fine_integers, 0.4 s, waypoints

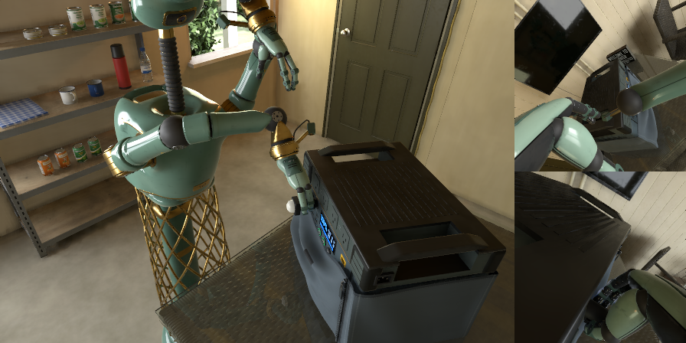R 483 31 177, 14 21 -97, 83 -56 0, 24, tips 9 21 104, 17 57 105, 2 58 105. L 309 99 399, 0 0 -100, -100 0 0, 81, tips 13 10 103, 18 -89 104, 3 -89 105. Camera 866 -483 699, -60 57 -57, 69 72 0
48264,3133,17694,-26522,-14002,-3469,2376,864,2118,10418,1672,5692,10514,240,5816,10498,30851,9893,39911,-22214,22154,33,8060,1269,1027,10333,1783,-8897,10428,346,-8946,10526

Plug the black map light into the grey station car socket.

48603,4099,17515,-26413,-14105,-3561,889,1559,5410,9014,1678,3448,9638,345,4611,10007,31124,10345,39807,-22245,22185,19,8060,1269,1027,10333,1784,-8897,10428,346,-8946,10526
